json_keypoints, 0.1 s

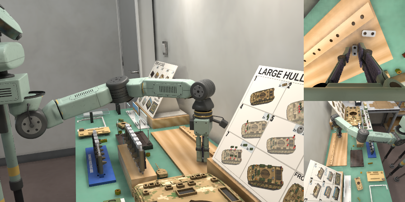R 829 -227 836, 0 1 -100, -57 -82 0, 23. Base. Camera 412 -1143 1275, 24 95 -22, 96 -26 -6
{"arm": {"points": [829.5, -227.3, 956.1, 841.5, -209.2, 836.1, 817.0, -244.1, 836.0]}, "base": [0.0, 0.0, 0.000]}

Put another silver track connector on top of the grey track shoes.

{"arm": {"points": [829.5, -227.2, 956.1, 835.0, -218.5, 836.1, 823.5, -234.9, 836.1]}, "base": [0.0, -0.2, 0.000]}
